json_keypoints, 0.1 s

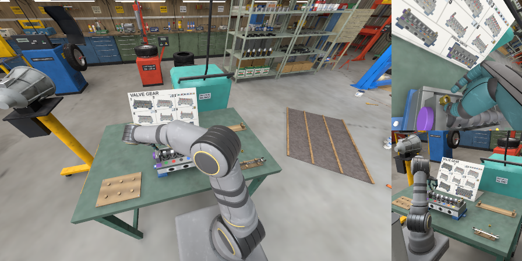R 469 219 139, -1 0 -100, 82 -57 -1, 11, tips 9 22 104, 13 54 106, 5 36 62. Base. Camera 18 139 653, 70 -18 -70, -24 -97 0
{"arm": {"points": [470.9, 219.3, 258.7, 456.9, 227.4, 138.9, 482.0, 210.1, 138.6], "thumb": [8.9, 22.1, 104.4], "index": [13.0, 54.3, 105.6], "middle": [5.5, 36.0, 62.3]}, "base": [0.0, 0.0, 0.000]}

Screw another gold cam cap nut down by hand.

{"arm": {"points": [466.5, 241.5, 258.6, 454.8, 249.8, 138.6, 478.1, 233.7, 138.6], "thumb": [13.0, 24.6, 104.3], "index": [13.0, 53.8, 105.5], "middle": [5.5, 36.1, 62.4]}, "base": [0.0, -0.2, 0.000]}
